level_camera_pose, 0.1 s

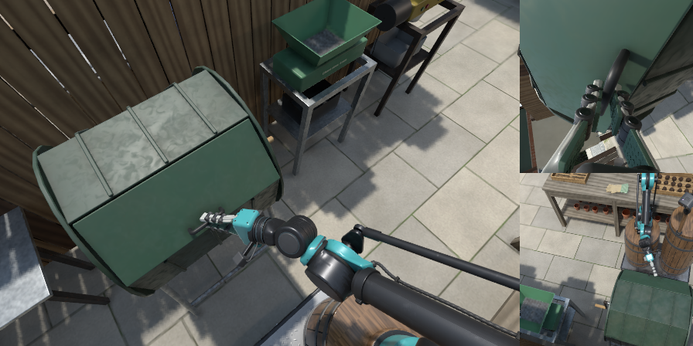R -151 680 228, -85 44 29, 31 86 -41, 11. Camera 1693, -2 88 48, 100 2 0
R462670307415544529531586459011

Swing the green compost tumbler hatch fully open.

R466660303415543529530586460000
